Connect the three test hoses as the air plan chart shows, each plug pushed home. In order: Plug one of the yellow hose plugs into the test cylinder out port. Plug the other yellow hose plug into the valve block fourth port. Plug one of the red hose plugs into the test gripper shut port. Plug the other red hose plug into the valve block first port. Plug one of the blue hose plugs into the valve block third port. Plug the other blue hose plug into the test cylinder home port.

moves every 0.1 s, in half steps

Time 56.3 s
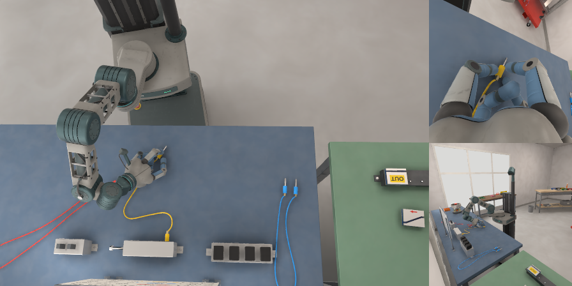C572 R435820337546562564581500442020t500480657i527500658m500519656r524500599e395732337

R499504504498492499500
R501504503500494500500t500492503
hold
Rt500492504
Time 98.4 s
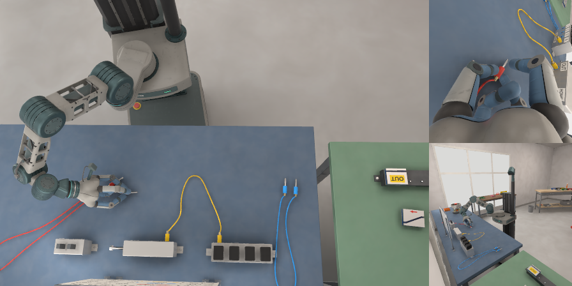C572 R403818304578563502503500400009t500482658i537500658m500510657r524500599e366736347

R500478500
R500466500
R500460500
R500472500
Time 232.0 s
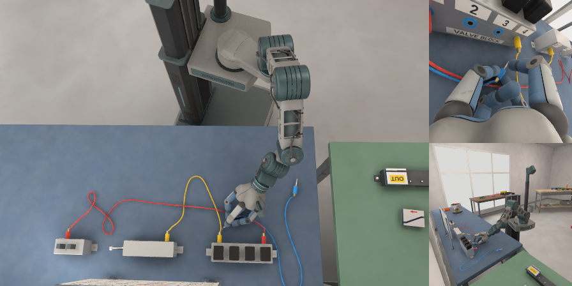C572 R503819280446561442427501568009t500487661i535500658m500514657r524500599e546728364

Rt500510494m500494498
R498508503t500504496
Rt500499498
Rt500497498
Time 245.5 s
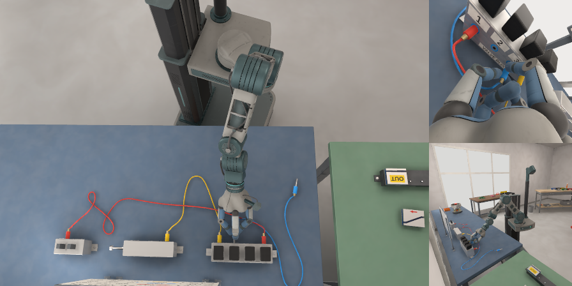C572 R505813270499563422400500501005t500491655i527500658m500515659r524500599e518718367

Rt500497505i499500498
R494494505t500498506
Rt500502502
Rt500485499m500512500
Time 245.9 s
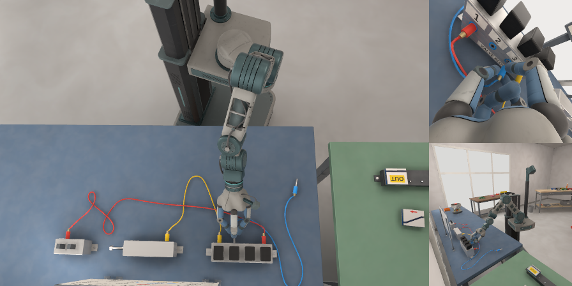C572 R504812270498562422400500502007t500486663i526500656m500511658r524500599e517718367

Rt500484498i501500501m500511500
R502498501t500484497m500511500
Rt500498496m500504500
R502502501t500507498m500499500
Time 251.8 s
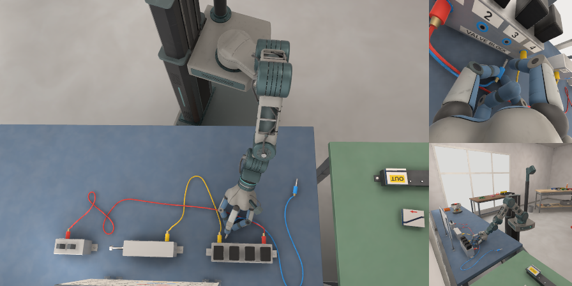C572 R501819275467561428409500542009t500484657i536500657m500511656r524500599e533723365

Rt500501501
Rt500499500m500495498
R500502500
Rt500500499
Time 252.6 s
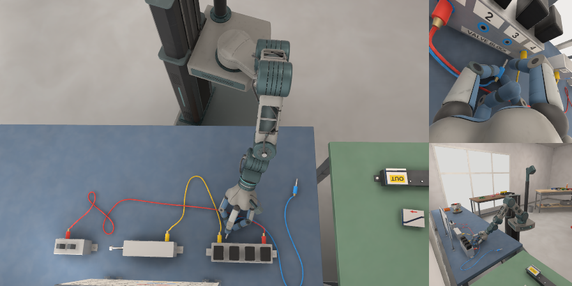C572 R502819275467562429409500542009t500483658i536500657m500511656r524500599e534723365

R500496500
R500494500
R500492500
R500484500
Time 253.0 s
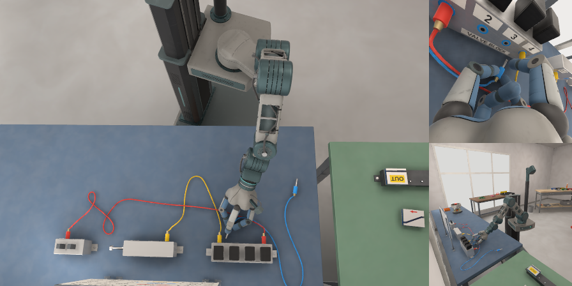C572 R502818275467562429409500542009t500483658i536500657m500511656r524500599e534722366

R500474500
R500464500
R500462500
R500476500
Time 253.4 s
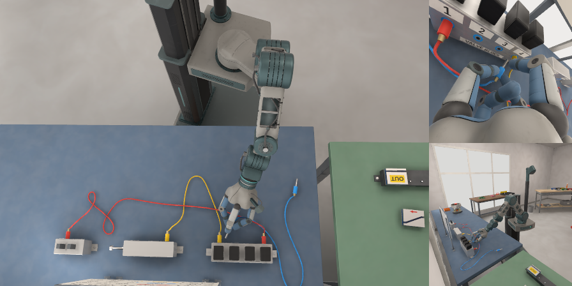C572 R502811275467562429409500542009t500483658i537500657m500511656r524500599e534719370

hold
hold
hold
R500496507500492500500
R502494516500484500500
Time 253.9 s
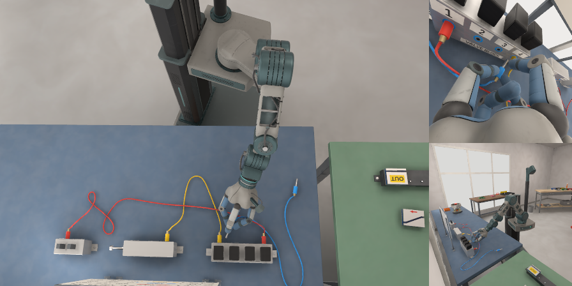C572 R502810276468562428409500541009t500483658i537500657m500511656r524500599e534718371

R499492526500476500500
R502492533500470500500
R502492536501468498500
R502492533501466498500
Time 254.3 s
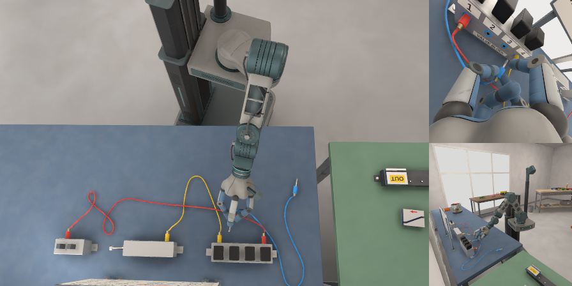C572 R503809282483562423402500521009t500483658i537500657m500511656r524500599e527713377

R503498517498466499500
R502506497498470499500
R500514478501482498500
R500516468501492498500
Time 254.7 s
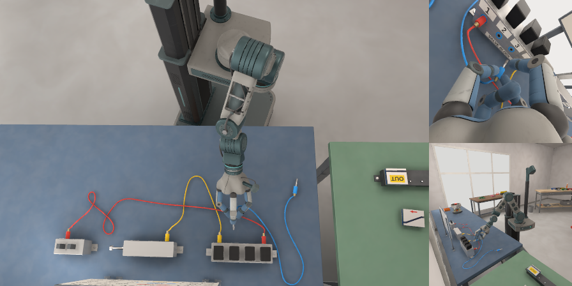C572 R504809283498562421400500503009t500483658i537500657m500511656r524500599e518713375

R503510478
R501504491
hold
hold
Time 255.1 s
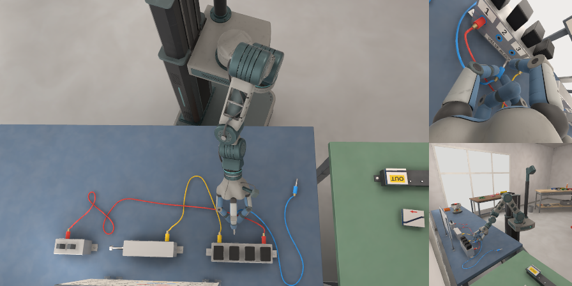C572 R504811279499562422400500501009t500483658i537500657m500511656r524500599e517714373

hold
R500498483
R500498468
R499500466
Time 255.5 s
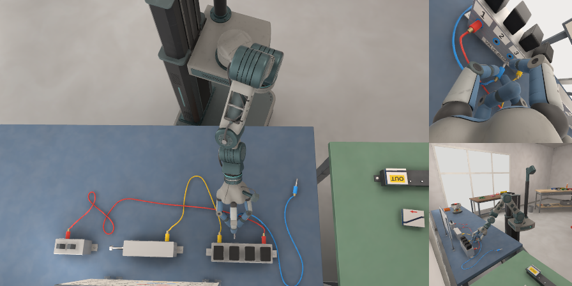C572 R504811275499562422400500501009t500483658i537500657m500511656r524500599e517715371

R500500476500502500500
R500500483
R499500487
R499498487
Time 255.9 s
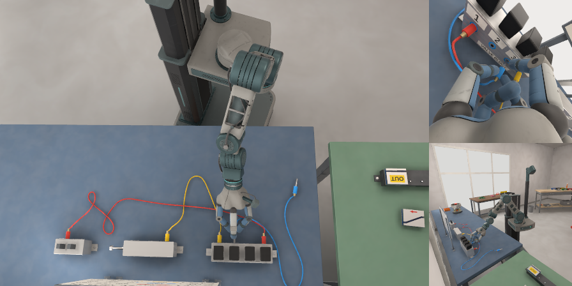C572 R504811271499562422400500502009t500483658i537500657m500511656r524500599e517717368

R501500488
hold
R499500497
R499504497
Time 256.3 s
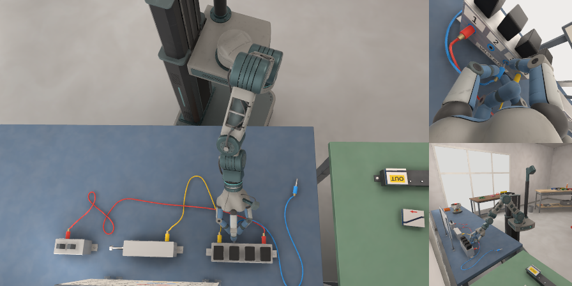C572 R504811270499562422400500502009t500483658i537500657m500511656r524500599e517717367

R499510497
hold
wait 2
R501502498
hold
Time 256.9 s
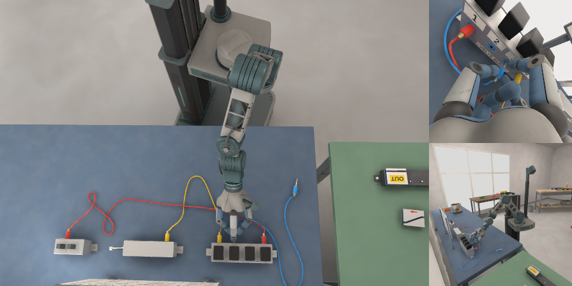C572 R504812270499562421400500502009t500483658i537500657m500511656r524500599e517718367

hold
R501506503
R502508508
R504508512
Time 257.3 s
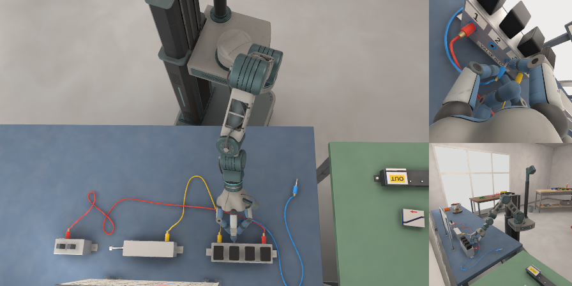C572 R504812270499562421400500502009t500483658i537500657m500511656r524500599e517718367

R504508515
R503506517
R502504516
hold
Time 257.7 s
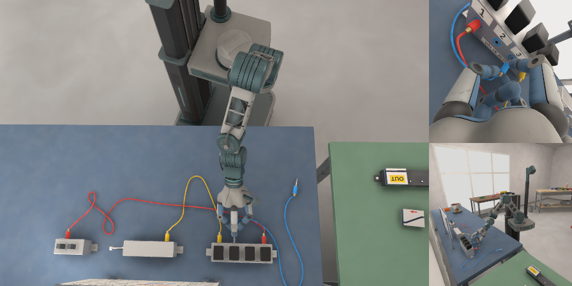C572 R504813273499562421400500502006t500484657i537500657m500510656r524500599e517718368

hold
R500498500t500501500
Rm500497499
Rm500497498
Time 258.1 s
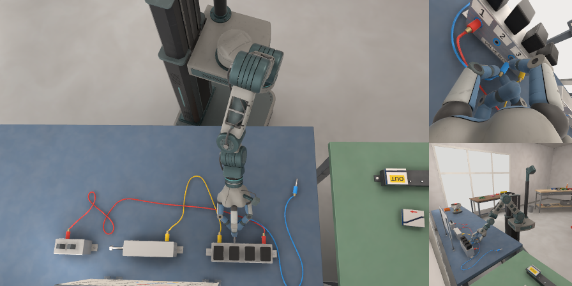C572 R504813274499562421400500502006t500484658i537500657m500509656r524500599e517717368

hold
Rm500497498
hold
Rt500508499i490500500m500501500
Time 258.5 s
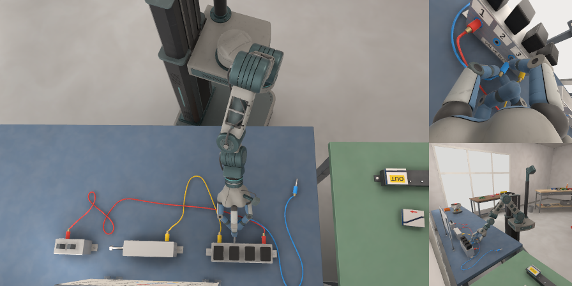C572 R504813273499562421400500502005t500484658i536500657m500509655r524500599e517717368

Rt500514498
Rt500518497m500499500
Rt500517495m500495498
Rt500513494m500489495
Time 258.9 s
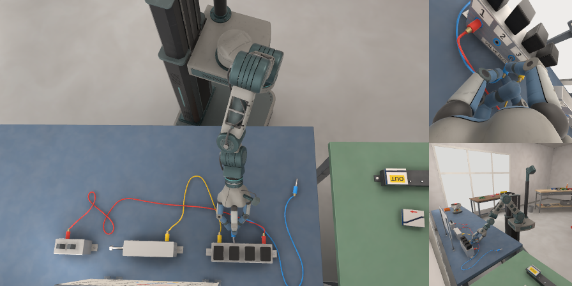C572 R504813273499562421400500502002t500495659i527500657m500516658r524500599e517717368

Rt500508493m500481491
Rt500498495m500477488
Rt500489497m500476486
hold
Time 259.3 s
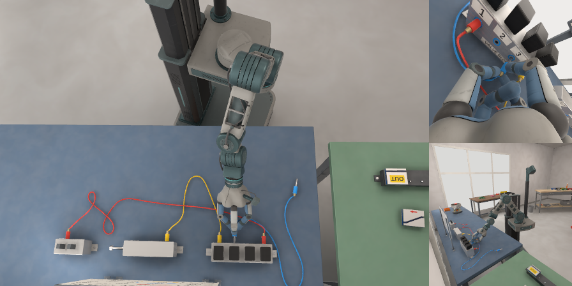C572 R504813273499562421400500502002t500484657i527500657m500505653r524500599e517717368

Rt500504500m500501500
Rt500515500i499500500m500511505
Rt500516499m500517507
Ri498500500m500514505
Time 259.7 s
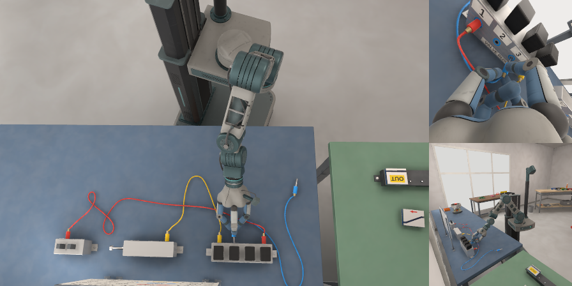C572 R504813273499562421400500502002t500495658i527500658m500516658r524500599e517717368

Rt500507498i497500500m500507502
Rt500506499m500496499
R500498500t500508498i497500499m500491497
R498492499
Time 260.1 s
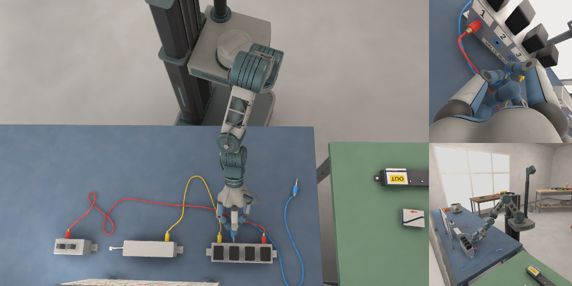C572 R505813274499562422400500502000t500499658i526500658m500518659r524500599e517717368

R498490499i501500499m500486494
Rm500485493
R497494493
R497494486m500487494
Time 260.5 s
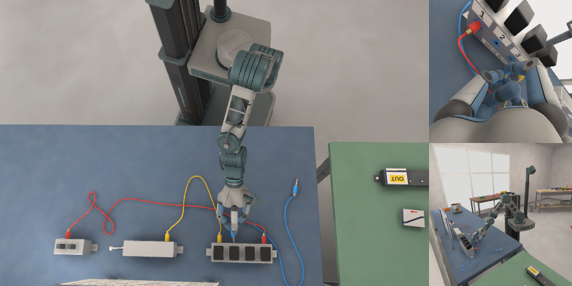C572 R505813273499563422400501502000t500499659i527500657m500516659r524500599e517717369

R497494479
R497494472
R499492470
R497492472496500502500
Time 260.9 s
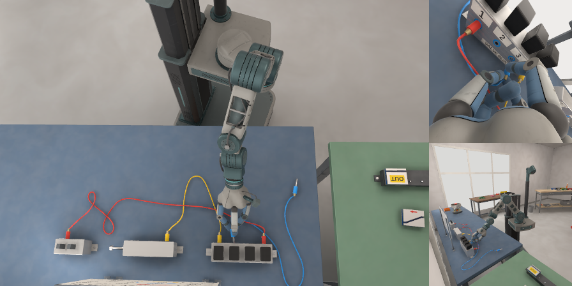C572 R505813273499564423400501502000t500500658i527500657m500516658r524500599e517717368

Ri499500500
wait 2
R497492479i499500501
R498494489
R498496496
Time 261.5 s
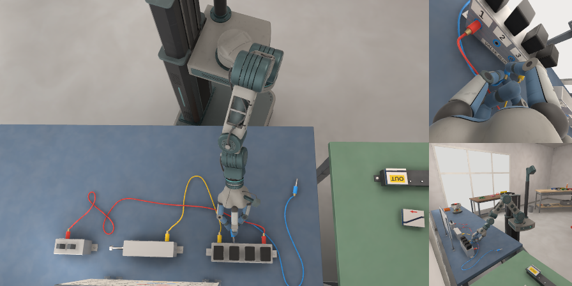C572 R505813273498563422400500502000t500500658i527500658m500516659r524500599e518717368

R497496501
R497498501i500500499
R497498501i499500498
hold
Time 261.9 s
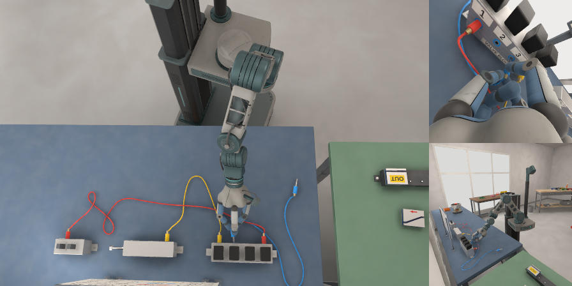C572 R505813273499562422400500502000t500499658i527500657m500515659r524500599e517717368

Ri498500498
hold
Ri499500500
R498498499i500500502
hold
R499496497
R498498492
R498498484
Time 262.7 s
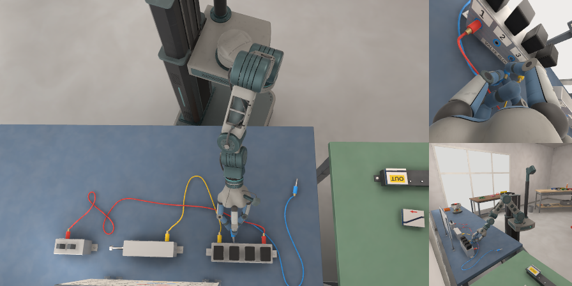C572 R505813273499562422400500502000t500499658i526500658m500515659r524500599e517717368

R499496477i500500499
R497496472
R497496472
R497494472i500500499
hold
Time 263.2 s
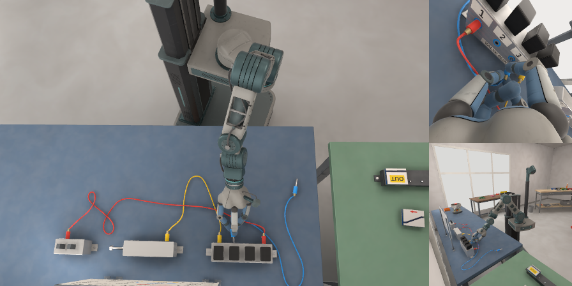C572 R505813273499563423400500502000t500500658i526500657m500515658r524500599e517718367

hold
R498496482i500500501
R498498489
R498502496
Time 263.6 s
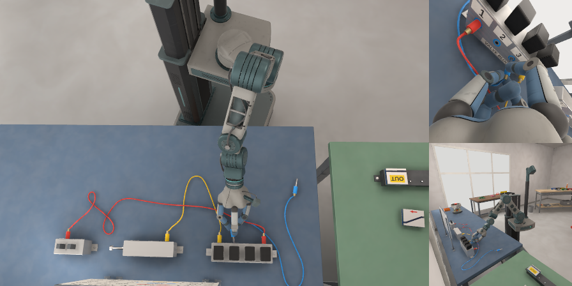C572 R505813273498563422400500502000t500500658i527500657m500515658r524500599e517718368

R497502501
R499502502i498500500
Ri497500500
Ri496500499m500490495
Ri494500498
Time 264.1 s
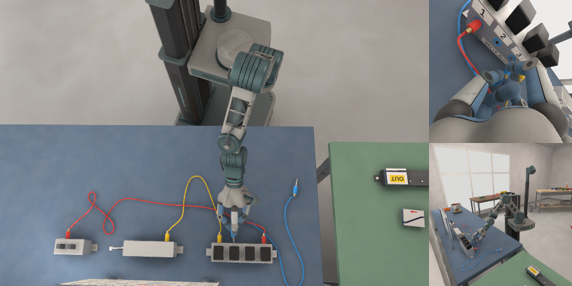C572 R505814273499562422400500502000t500500658i528500658m500514658r524500599e517718368

Ri493500498
Ri493500497
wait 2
R498500499
R498500492
R498500484
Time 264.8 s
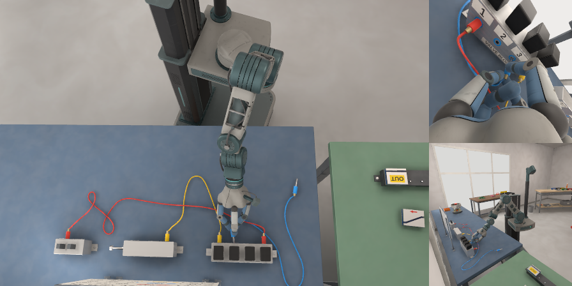C572 R505814273499562422400500502000t500500658i527500657m500514658r524500599e517718367

R497500479i499500500
R497498472
Ri498500501
R498498474i496500501
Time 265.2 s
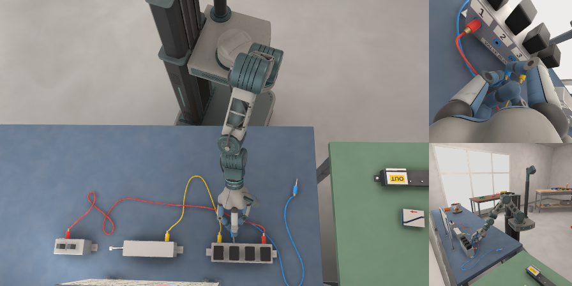C572 R505814272498563422400500502000t500500658i529500657m500513657r524500599e517718367

Ri494500501
Ri492500501
R499498477i490500500
R498500489
R498502499
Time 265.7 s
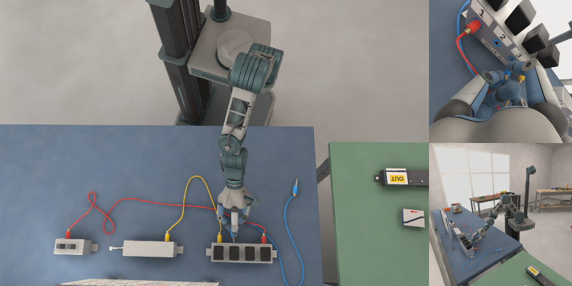C572 R505814273498562421400500502000t500500658i528500660m500513657r524500599e517718367

R497504501
Ri497500496
Ri500500496
Ri501500497
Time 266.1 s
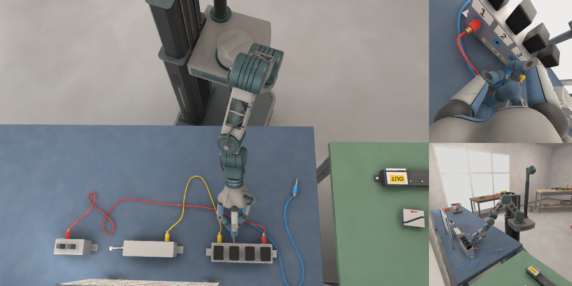C572 R505814273499561421400500502000t500500658i530500658m500513657r524500599e517718367

Ri496500496
Ri492500496m500492496
Ri488500496
hold
Ri497500501
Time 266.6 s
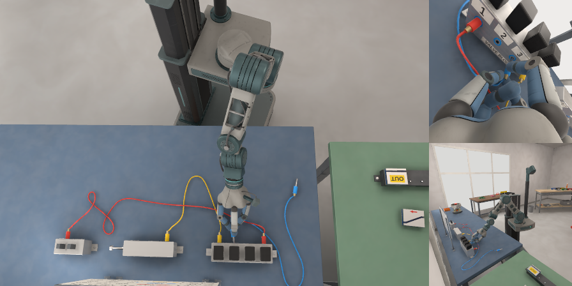C572 R504814273499562422400500502000t500500658i529500657m500512657r524500599e517718367

Ri495500502
R498500492i492500502
R498500484i489500501
R497500479i487500499
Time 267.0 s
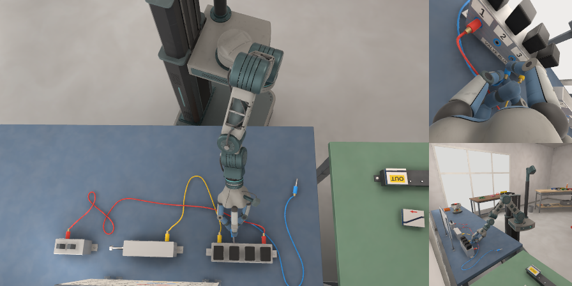C572 R505814273499562421400500502000t500500658i528500660m500513657r524500599e517718367

R498502474i485500497
R497504472i484500494
hold
hold
hold
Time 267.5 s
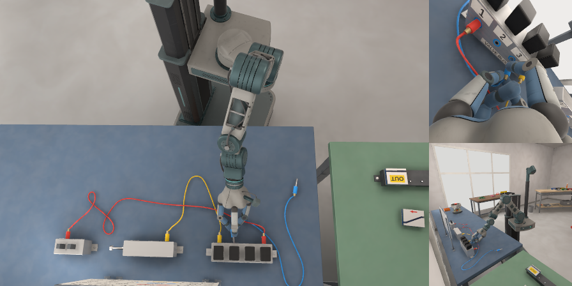C572 R505814273498562421400500502000t500501658i528500659m500513657r524500599e517719367

R498502489
R497502501
R499502502
R497502501i498500498
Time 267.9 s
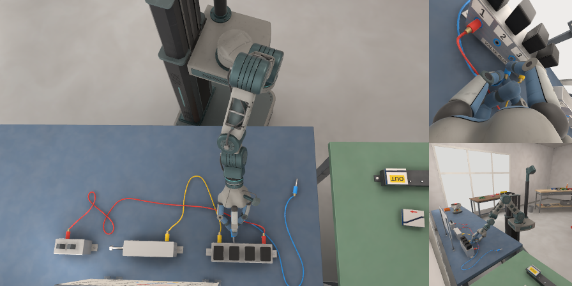C572 R505814273499561421400500502000t500501658i528500659m500513657r524500599e517718367

Ri496500497
Ri494500495
Rt500492501i491500494m500508500
Rt500484501i488500494m500511500
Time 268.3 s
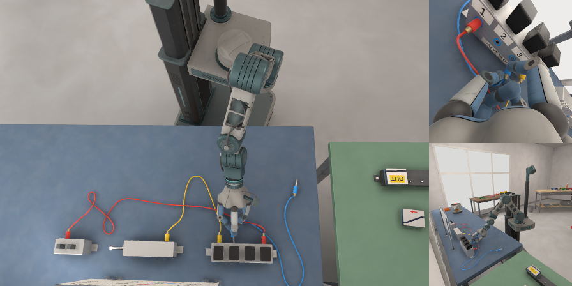C572 R504814273499562421400500502000t500499658i529500657m500513657r524500599e517718367

Rt500484500i485500495m500511499
R500500500t500484498i487500498m500509499
Rt500496501i494500502m500501500
Rt500504502i498500503m500496501
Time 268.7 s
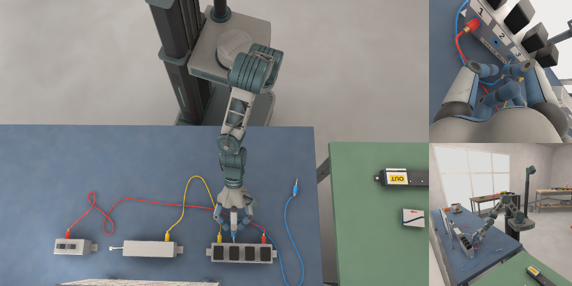C572 R504814273498562421400500502024t500481657i519500655m500524656r524500599e517718367

Rt500508502i506500505
Ri513500506
Ri519500504m500498500
Rt500501500i516500501
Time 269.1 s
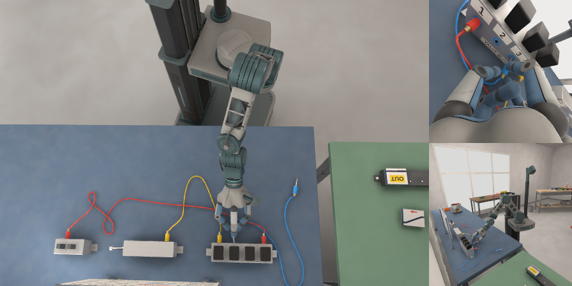C572 R504814273498562421400500502013t500488660i530500661m500520657r524500599e517718367

Ri511500498
Rt500498500i495500497
Rt500495499i489500497
Rt500494498i489500498m500501500
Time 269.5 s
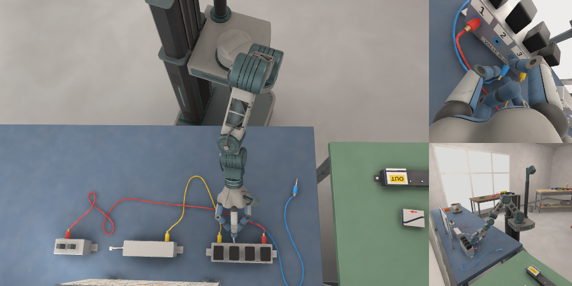C572 R504814273498562422400500502013t500487660i536500659m500519657r524500599e517718367

R500498500t500495499i493500499
R501492498t500496499
R499488497
hold
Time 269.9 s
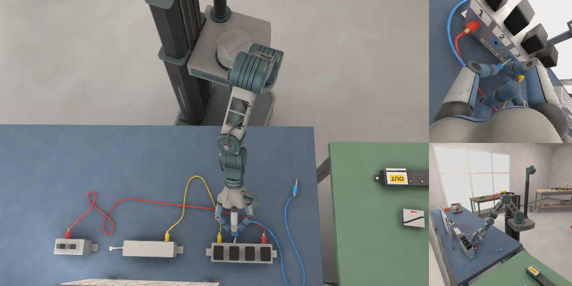C572 R504813273498562422400500502020t500481658i527500658m500520657r524500599e517717368

R500498500
hold
hold
hold
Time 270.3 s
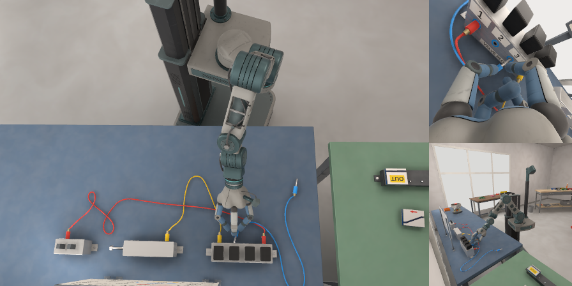C572 R504813273498562422400500502021t500480658i527500658m500520657r524500599e517717368

hold
Ri512500500
hold
hold
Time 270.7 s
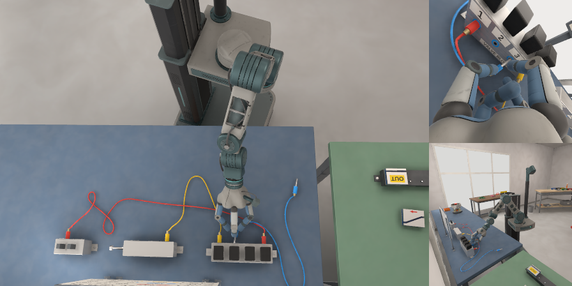C572 R504813273498562422400500502021t500480658i535500658m500520657r524500599e517717368

hold
hold
hold
hold
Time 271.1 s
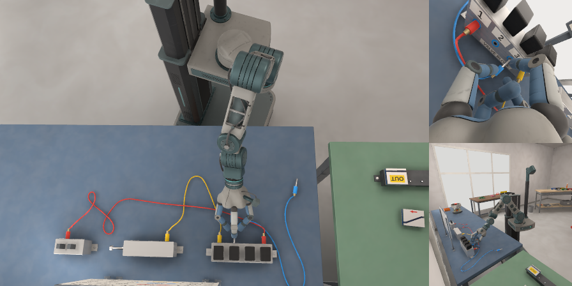C572 R504813273498562422400500502021t500480658i538500658m500520657r524500599e517717368

hold
hold
hold
hold
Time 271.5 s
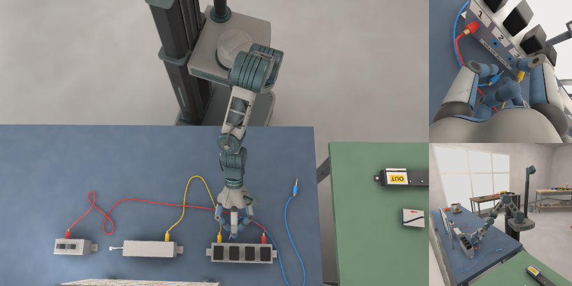C572 R504813273498562422400500502021t500480658i538500658m500520657r524500599e517717368

hold
hold
R504508505
R508518510
R509524511
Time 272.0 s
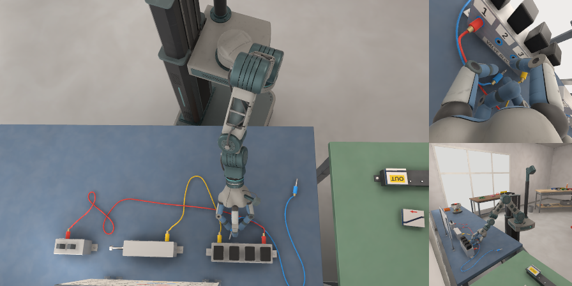C572 R505815274498562422400500502021t500480658i539500658m500520657r524500599e517718368

R509522508
R505520503
R503516499
R499510497
